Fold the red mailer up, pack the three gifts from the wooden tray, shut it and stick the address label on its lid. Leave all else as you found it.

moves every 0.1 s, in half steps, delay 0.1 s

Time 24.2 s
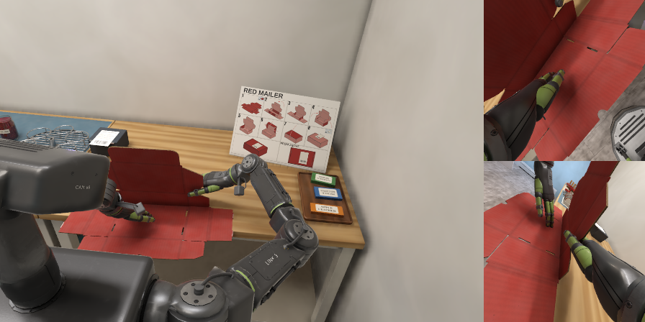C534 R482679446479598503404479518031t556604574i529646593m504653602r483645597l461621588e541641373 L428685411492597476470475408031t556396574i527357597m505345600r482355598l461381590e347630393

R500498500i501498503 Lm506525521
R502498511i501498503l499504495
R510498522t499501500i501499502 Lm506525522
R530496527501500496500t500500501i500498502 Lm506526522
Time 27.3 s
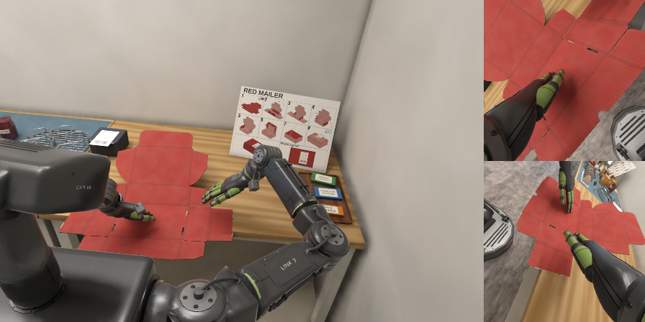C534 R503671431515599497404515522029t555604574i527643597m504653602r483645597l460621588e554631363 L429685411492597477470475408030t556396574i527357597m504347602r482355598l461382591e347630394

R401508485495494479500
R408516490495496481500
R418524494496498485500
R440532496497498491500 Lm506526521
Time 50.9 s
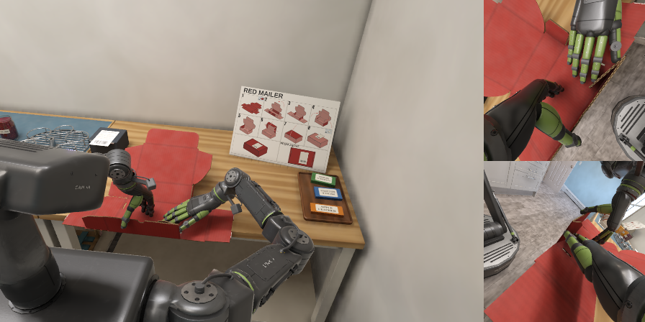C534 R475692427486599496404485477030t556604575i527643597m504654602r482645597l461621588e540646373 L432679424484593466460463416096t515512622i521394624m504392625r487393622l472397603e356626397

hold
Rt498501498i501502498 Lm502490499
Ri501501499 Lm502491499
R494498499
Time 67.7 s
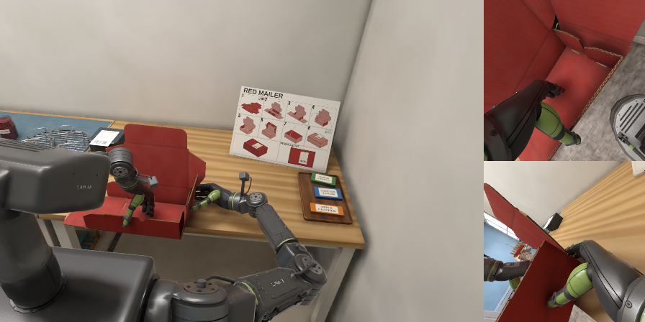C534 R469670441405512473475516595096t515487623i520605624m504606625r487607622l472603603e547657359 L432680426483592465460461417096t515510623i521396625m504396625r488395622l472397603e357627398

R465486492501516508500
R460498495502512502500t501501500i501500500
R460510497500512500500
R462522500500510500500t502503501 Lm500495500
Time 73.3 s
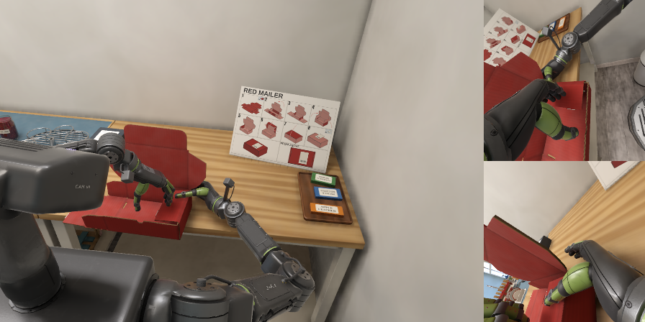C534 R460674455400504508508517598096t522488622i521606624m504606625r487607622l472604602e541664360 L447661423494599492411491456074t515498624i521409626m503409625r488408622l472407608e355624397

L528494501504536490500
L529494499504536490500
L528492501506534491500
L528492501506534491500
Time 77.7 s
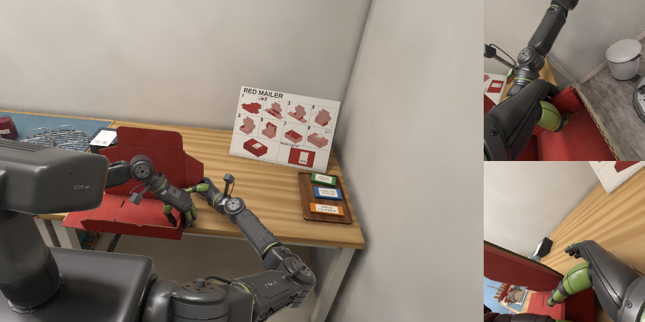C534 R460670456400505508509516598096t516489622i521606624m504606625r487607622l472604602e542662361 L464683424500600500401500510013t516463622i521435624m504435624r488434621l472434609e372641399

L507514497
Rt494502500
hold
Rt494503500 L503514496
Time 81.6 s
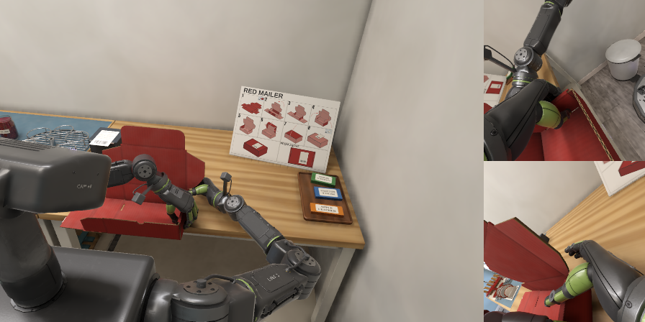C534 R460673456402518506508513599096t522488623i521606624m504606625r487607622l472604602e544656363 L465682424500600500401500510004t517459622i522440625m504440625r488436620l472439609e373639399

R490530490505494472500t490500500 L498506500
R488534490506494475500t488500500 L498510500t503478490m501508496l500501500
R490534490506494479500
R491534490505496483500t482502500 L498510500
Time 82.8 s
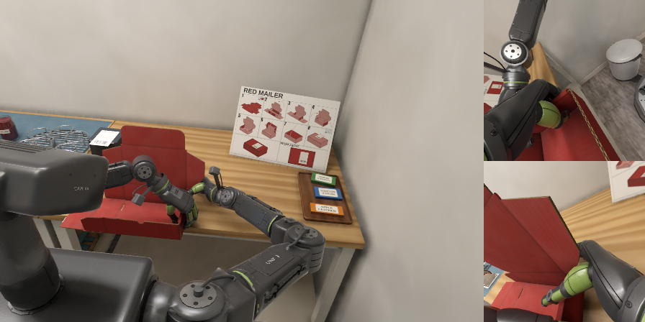C534 R460676455409540502507510599096t526486622i521606624m504606625r487607622l472604602e546641370 L466682424501600501401500510004t517459622i522440624m504441624r488436620l472440609e373640399

Rt475505499
hold
Rt476505499
hold
Rt476505499
Rt476505499
Rt478506499
Rt479506500
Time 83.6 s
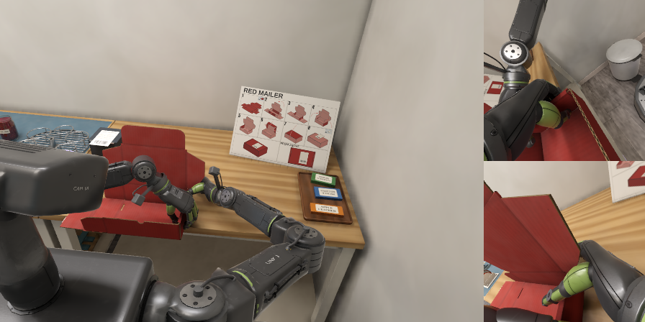C534 R459676455409541502507510599096t525486622i521606624m504606625r487607622l472604602e546641370 L466682424501600501401500510004t517459622i522440624m504441624r488436620l472440609e373640399

Rt480506500
R495526491506498501500t481505500 L498508500
R493518491505498507500t482505500 L498506500
R493506491505498517500t483505500 L498502498
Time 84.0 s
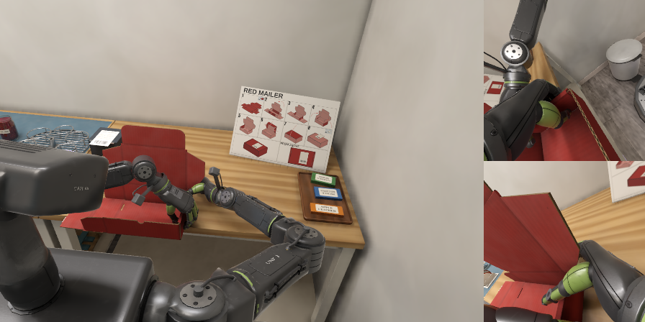C534 R460677455409540503507510599096t526488623i521606624m504606625r487607622l472604602e546641369 L466682424500600501401500510004t517459622i522440624m504441624r488436620l472440609e373640399

R497492493504500527500t485504500 L498500498t504477489l500501500
R507478495503502533500t488504500 L498498498
R523470498501502533500t492503500
R544468501499502528500
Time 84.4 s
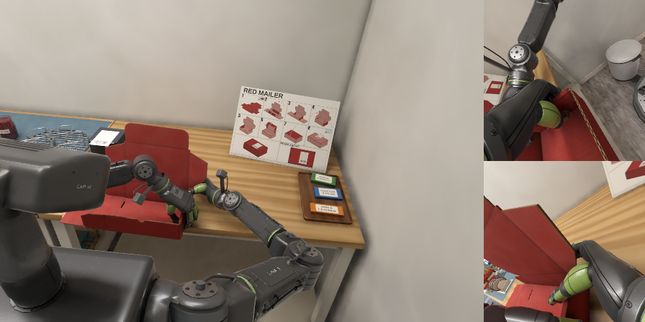C534 R460673455403522503506512599096t513492623i521606624m504606625r487607622l472604602e545651365 L466682424500600500401500510004t517459622i522440624m504440624r488436620l472440609e373639399

R563476499497500520500t501500500e506526475
R579486491497494508500t500497500e517506474
R582490482500490500500t500496500e522494475
R571492463501482492500t500496500 L498498498500498500500
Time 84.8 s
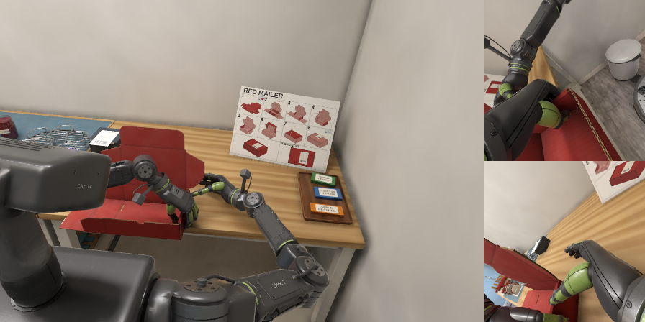C534 R475668454401512501502515599096t512491623i521606624m504606625r487607622l472604602e548657358 L466682424500600500401500510004t517459623i522440624m504440624r488436620l472441609e373639399

R558490447503476484500t501498500 L500498500500494500500t502486494i499508498m500505499
R549490437505472481500t503499500 L500498500500494500500t500498499i500501500m500501500
R541488436506470479500t503509502i500490502m500491500r500490500l500493504 L498498500500496500500t500502500i500498500m500498500r500498500l500498500
R530488442508470477500t502511502m500488500r500488500l500491505 Lt500503500i500496500m500496500r500496500l500496500
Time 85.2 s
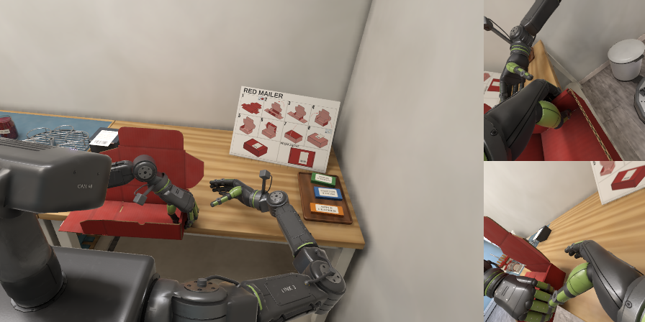C534 R489667442404523484486513598096t514488623i521605624m504606625r487607622l472604602e554652352 L466682424500600500400500507006t517461623i522439625m504440625r488436620l472441609e373639399

R518486454510470477500t501507501i500492501l500496502 L498496500t500509500i500493500m500493500r500493500l500492500
R506484466514472480500t500503500i500496500l500497501 L498490500t499512501i500493500m500493500r500497501l500491500
R496484475516472478500t500503500i500499500m499500500 L498476498500498500500t498510501i500497500m500497500r500501501
R490482478516472478500t500500499i500499500m499500500l500502499 L496454497500496500500r500502501l500497500
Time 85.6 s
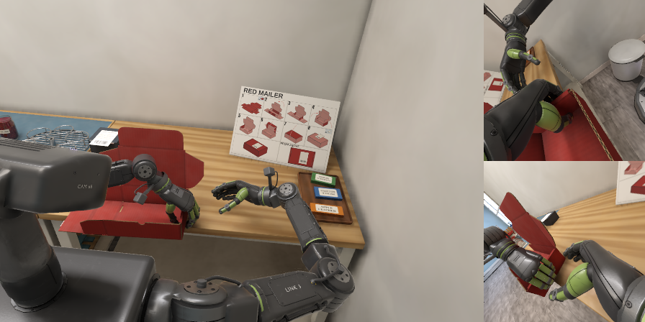C534 R493665433415540467467508594081t515498625i521594626m504595625r487595622l472597606e557647351 L466681424500600500400500506023t517470623i522432625m504433624r488431621l472432609e373639399

R490482478514472478500t500505501i500498500m500498500l500500501 L496434499500494498500i499501501m500500501
R490482478514474478500t500500499i500500499m500499500 L494424499500494498500
R490482478516474480500i500501500 L482428499500494500500
R490482476516472480500m500501500 L457442503500494500500
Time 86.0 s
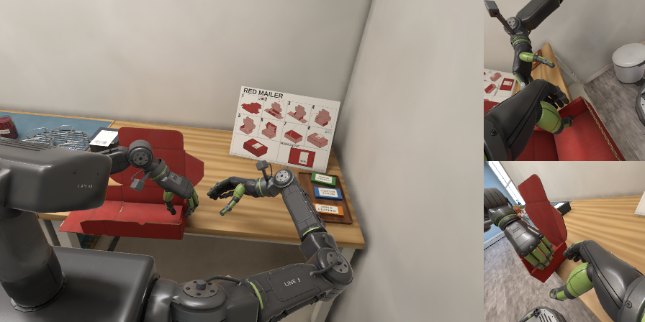C534 R492663428431558457450504586077t515501625i521593625m504594625r487595622l473595607e556643355 L465667424500600500400500502026t515474624i521432626m504432625r488432621l472430609e372633400

R490482476516472478500t500499500e497476518 L430460508500494500500e445478491
R488482476516472478500 L407474513500492500500e424488483
R486484477516474478500 L394482512500492500500e417496476
R479486482517474481500 L392486512498492500500e418500470
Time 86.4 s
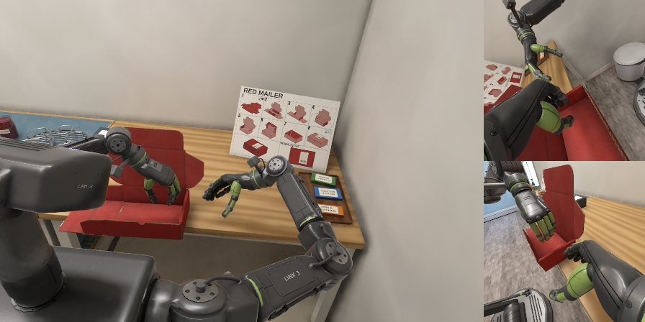C534 R491660423450573452433504575080t515499624i521595626m504594625r487595622l473594607e556639358 L449659426500600501400500497026t515474624i521433626m504432625r488432621l472430609e360628398

R469488489519472485500 L392488514498492500500e423498467
R456492499522472488500 L392492512500492500500
R445498503524474490500 L391498510500492502500
R440498506524474490500 L391508508500492502500
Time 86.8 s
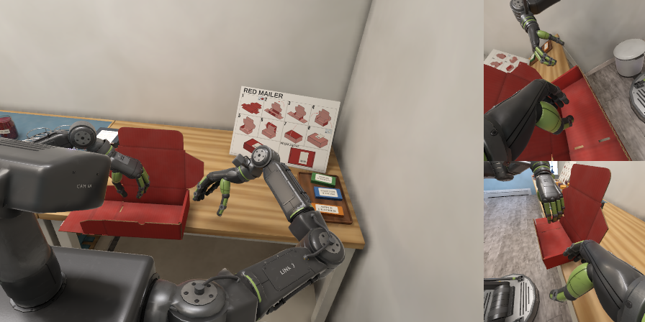C534 R484659422469584456420501560080t515500624i521595626m504594625r487595622l473594607e553637363 L425657429501600501400501491026t515474624i521433626m504432625r488432621l472430609e342628391

R440498508524474492500 L391516506500492500500
R440498508526474492500 L392518504500490500500
R442500506526474492500 L392518502498490500500
R442500506526472492500 L394518504498492500500e450500447
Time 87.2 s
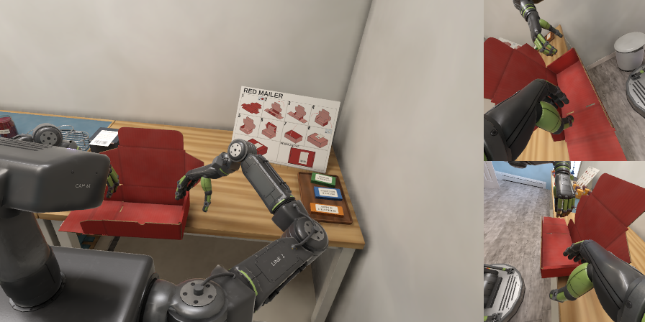C534 R472659424482593468410497543080t515500624i521595626m504594625r487595622l473594607e546637371 L402661431501600501401501484026t515474624i521433626m504432625r488432621l472430609e327631380

R442500506524472492500 L394520504500492502500e458498450
R442500506524474492500 L394518504500490502500e462498451
R444506509526474492500 L400518503500490500500e467498454
R446516509523474494500 L414514504500492500500
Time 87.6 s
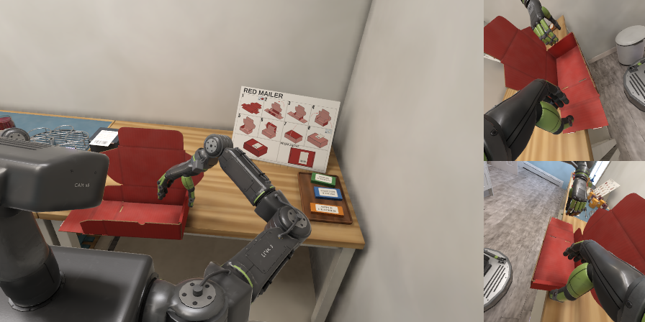C534 R460660427493598483403497523080t515500624i521595626m504594625r487595622l473594607e537636378 L378666432500600500403500477026t515474624i521433626m504432625r488432621l472430609e317630368

R449530512521476497500 L437510503
R453546514518480499500 L467504501500498502500
R463558514516484501500e474520510 L490500498
R479562507510490502500e486524502 L500498498
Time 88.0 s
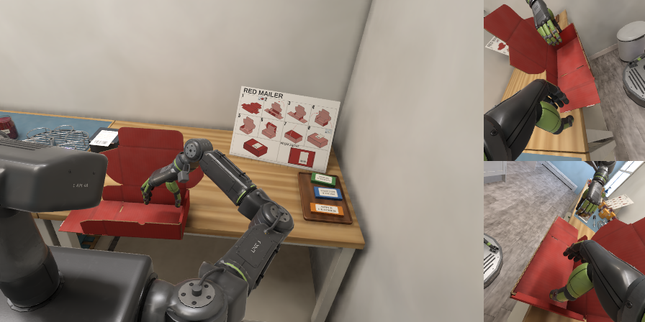C534 R448668431497600497400498505080t515500624i521595626m504594625r487595622l473594607e528638383 L366668433501600500403501474026t515474624i521433626m504432625r488432621l472430609e313630362

R492564501504494501500
R498564500502498500500
R500558498
R502544498
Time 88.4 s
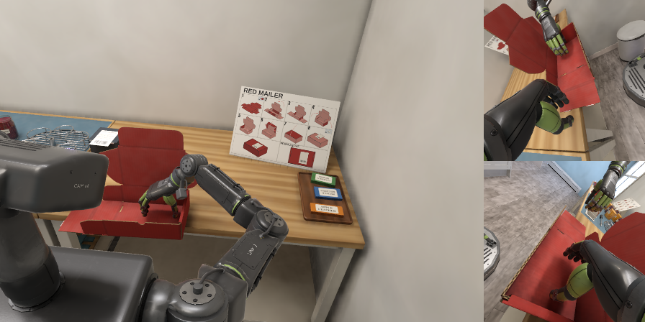C534 R446683432497600500400497501080t515500624i521595626m504594625r487595622l473594607e526644383 L366668433500600500403500474026t515474624i521433626m504432625r488432621l472430609e313630362

R502532498
R505528497
R507530497t499502501 L502498500
Rt499503501
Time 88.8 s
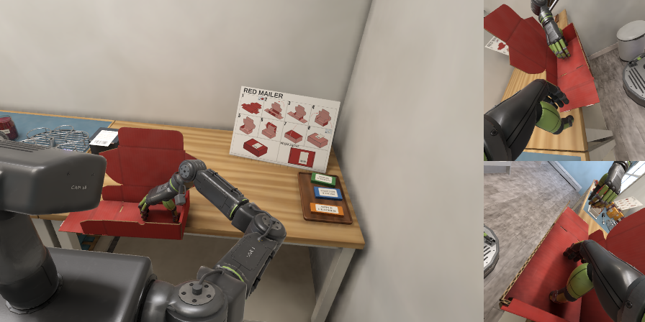C534 R445686431498600501400498501082t515497624i521595626m504594625r487595622l473594607e525647382 L366668433500600500403500474026t515474624i521433626m504432625r488432621l472430609e313630362

hold
Rt499504501
hold
Rt499504501
Rm500499500
Rt499508501i500498500m500498500 L504500503
Rt500513501i500495501m500496500 L505500505
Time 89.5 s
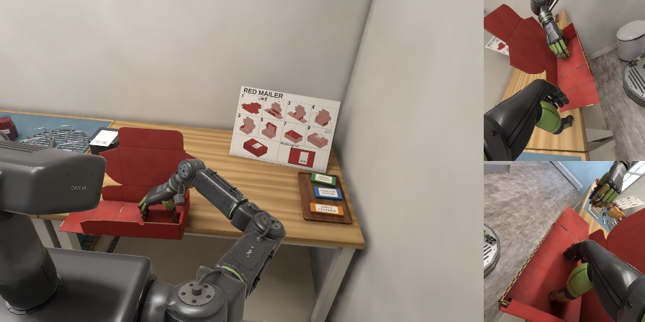C534 R445686432499600501400499501082t516498625i521595626m504595625r487595622l473594607e525646383 L366668433500600500403500474026t515474624i521433626m504432625r488432621l472430609e314631362

Rt500515501i500494501 L506500503
Rt500514501i500496500
Rt499512501i500497500
Rt499509501i500499500m500500501
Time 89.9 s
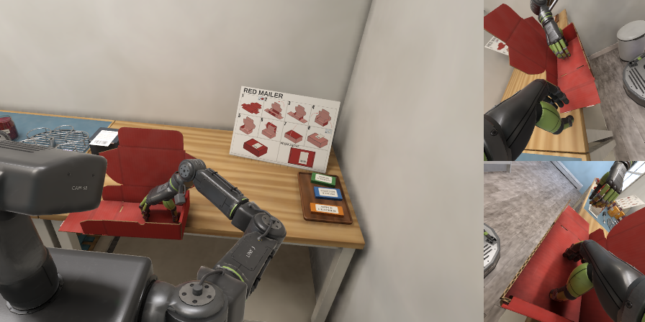C534 R446686432500600501400500502076t516500625i521591626m504591625r487595622l473595607e525646383 L367668433500600500403500474026t515474624i521433626m504432625r488432621l472430609e314631363

Rt499507500m500501500 Lt502499501i500498500
Lt521491500i501483501m500490503r500497501
Lt543471489i503456494m499469504r499481503l498492500
Lt548452472i505438481m500439494r497451496l493476497
Lt528442458i505445473m500430477r496438484l489458485
Lt499447458i503471481m501452477r496446475l491461480
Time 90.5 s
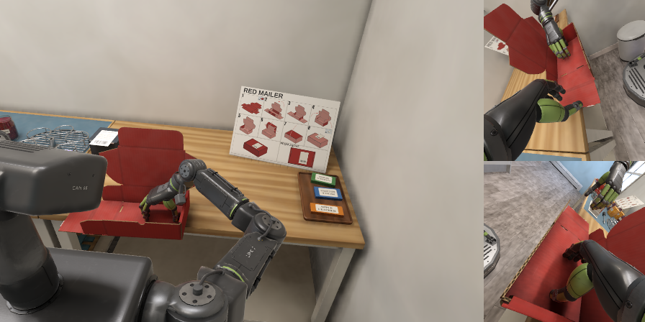C534 R446686432499600501400499502077t516499624i521590626m504592625r487595622l473595607e525646383 L367668433500600500403500474039t558449615i524390621m504400630r486411624l470421609e314631362

Lt487467474i501489490l495472480
Lt490486489i500494493m500491491
Lt494496498r500496495l499494494
Rt499506501i500501499 L501504506t497499500m500496496
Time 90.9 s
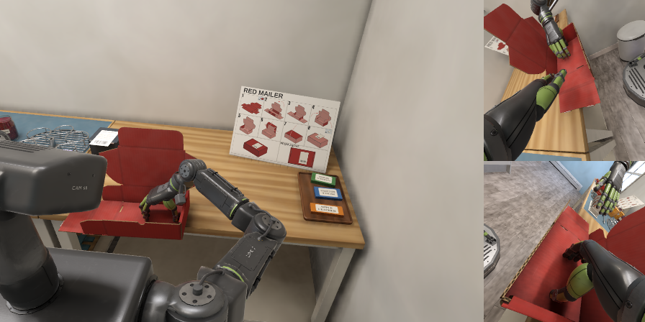C534 R446686432499600501400499502077t516499624i521590626m504592625r487595622l473595607e525646383 L367668433500600500403500474027t558397574i526360600m504351606r482357600l461379587e314631362

Rt499504501m500501500 L497516516
Ri500502500 L491534531m500499499
Rt499503501i500502500 L485554550
L485566564
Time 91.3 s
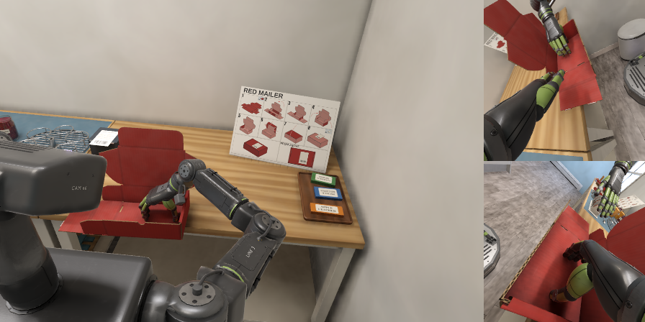C534 R446686432499600501400499502078t516498624i521592625m504592625r487595622l473595607e525646383 L365672436500600500403500474030t555396574i526357596m504347602r483356597l460377585e315632364

Rt499503501m500502501 L496568570503500496500
R507528497i500501500 L515558565503502494500
Rt499503500 L537542547503504492500e543518544
Rt499503500 L551526525503508492500
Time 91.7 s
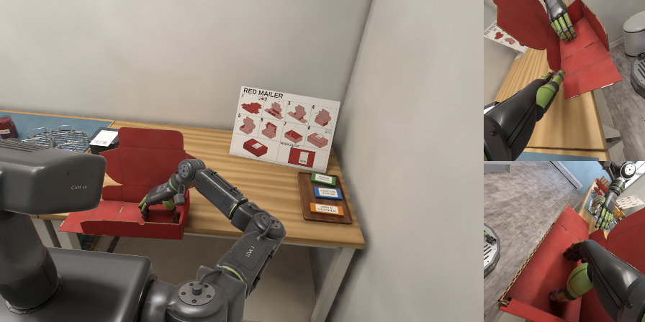C534 R445686432499600501400499502079t516498624i521593626m504591625r487595622l473595607e525646383 L365686450503600500403503474030t555396574i526357596m504347602r483356597l460377585e325639375

L551514497503512492500
L544510469503514492500
Rt499502501 L532506453503516492500
L528504444501518492500i501500501
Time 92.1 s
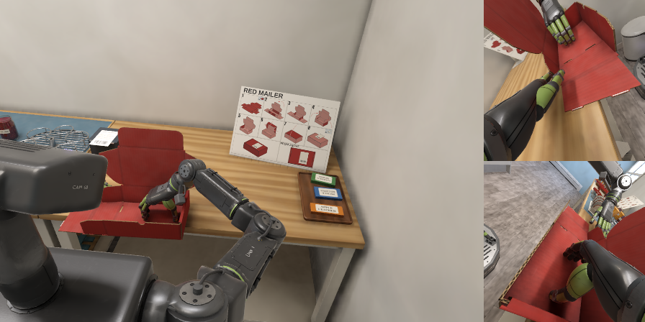C534 R446686432499600501400499501080t516498624i521593626m504592625r487595622l473595607e525646383 L375690451510600502402510482030t555396574i526357596m504347602r483356597l460377585e328642377

L532504443499518494500i503500501
Rm500503500 L541502448498516498500
L550500458500514498500i503500500
L558498469500512500500i500498498
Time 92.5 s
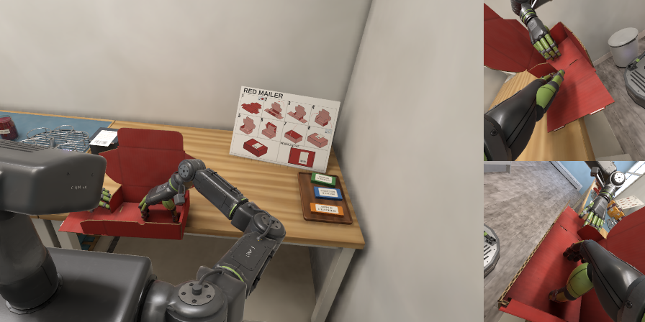C534 R445686432499600501400499501080t516497624i521593626m504591625r487595622l473595607e525646383 L382691439514599501401514495029t555396574i527356597m503347602r483356597l460377585e324644372

L567498485500508500500e515502517
L571498498m501499499e524500526
L561500510500502500500
L546500516
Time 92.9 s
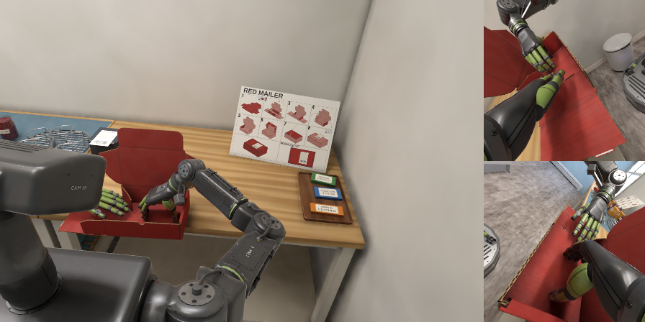C534 R445686432499600501400499501080t516498624i521593626m504592625r487595622l473595607e524646383 L395691435514599500401514501030t555396574i527356597m504347602r483356598l460377585e327644375

L528498513
L513498508
Ll499500500
hold
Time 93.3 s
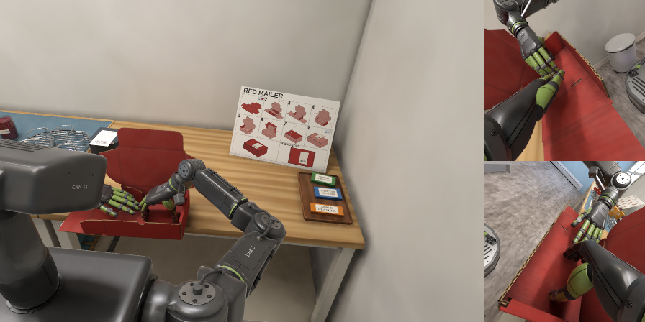C534 R445686432499600501400499502080t516498624i521593626m504592625r487595622l473595607e524646383 L402691437514599500401514501030t555396574i527356597m505346601r483356598l461377585e331645378

Ll497500499
hold
L494500499l497499499
L479500490498498502500l497500501
L458498483498496502500l498500500
L430496480497492504500l498499499
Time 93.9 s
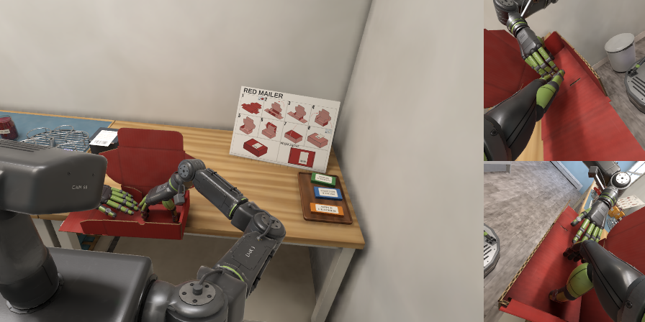C534 R445686432499600501400499502080t516498624i521593626m504592625r487595622l473595607e524646383 L400691436514599500401514501030t555396574i527356597m505346601r483356598l460376584e329645377

L408494478499492504500l499500500
L400492477499490506500l501499498
L401490473499486508500l501498498
L404490467499484508500e450462437
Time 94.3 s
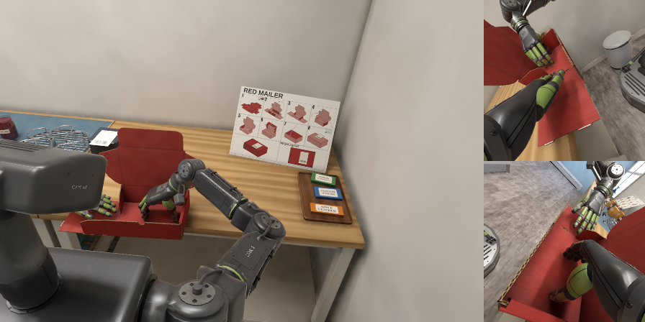C534 R445686432499600501400499502080t516497624i521593626m504592625r487595622l473595607e524646383 L381690431511599501401511495030t555396574i527356597m505346601r483356598l459377585e319642367

L419490454499484508500l500499499e453462431
L444492434497484506500l500499499e456460424
L470496416497486504500e459458410
L490500403500488502500
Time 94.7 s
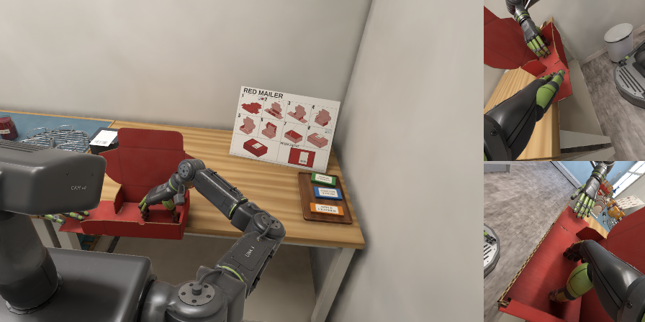C534 R445686432499600501400499502080t516497624i521593626m504592625r487595622l473595607e524646383 L363688421506600501402506483030t555396574i527356597m505346601r483356598l459376584e309634351

L509502402500490500500
L531504416499490496500
L548504447499494494500
L558504492501500494500
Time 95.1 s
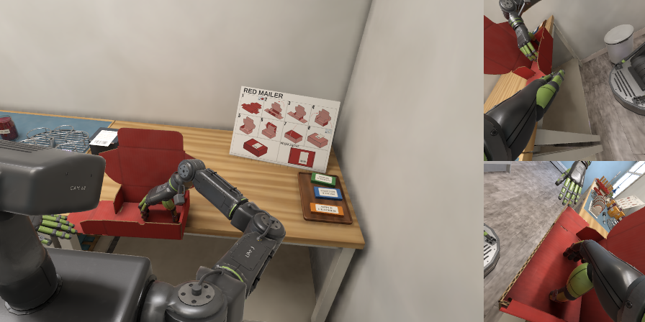C534 R445686432499600501400499502080t515498624i521593626m504593625r487595622l473595607e524646383 L364689401506600502404506474030t555396574i527356597m505346601r483356598l459376584e303624334

L553506531501506494500
Rt500503500 L534506565501510494500
L516506584501512494500r499500501
L513504589501514496500
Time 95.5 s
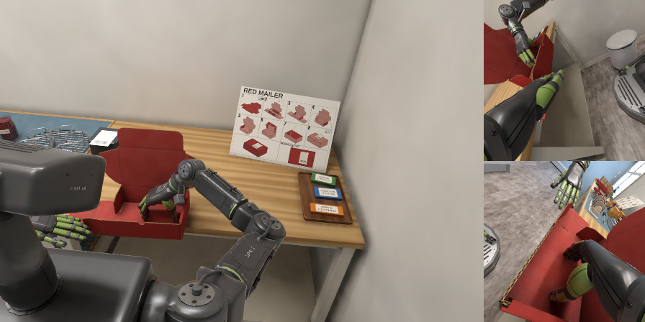C534 R445686432499600501400499502080t515498624i521593626m504593625r487595622l473595607e524646383 L374690405510599502403510478030t555396574i527356597m505346601r484356598l459376584e305630341

L519504589501516496500r498500500e539538584
L535502583500520498500r498499499e548532589
L549500571500524500500m499500500r499499499e556534587
L563500557500530500500r500500499e563530584
